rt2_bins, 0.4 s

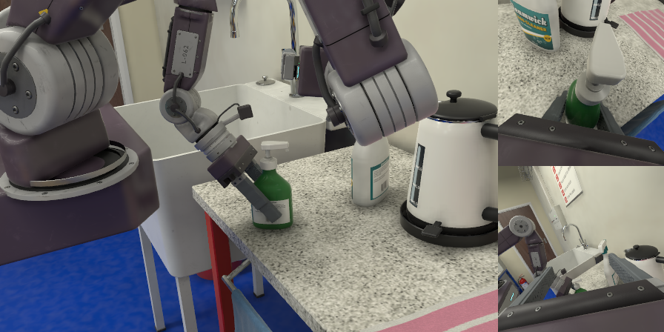R 395 -210 350, 43 90 -11, 88 -44 -14, 110. L 418 45 38, 49 -42 -77, -64 -77 1, 50. Camera 31 -773 488, 36 86 -37, 91 -41 -8

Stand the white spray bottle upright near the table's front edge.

0 128 128 128 128 128 128 0 128 128 128 128 128 128 40
